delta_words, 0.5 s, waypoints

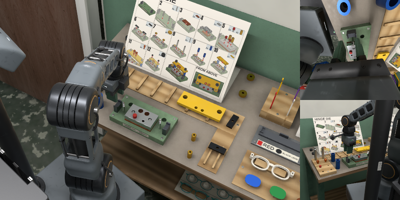R -100 1038 845, 0 100 0, 49 0 87, 27. Base. Camera 1152, 1 78 62, 100 -1 0

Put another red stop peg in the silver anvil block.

R left 121 down 24 away 93 tipaway 0 B500500500
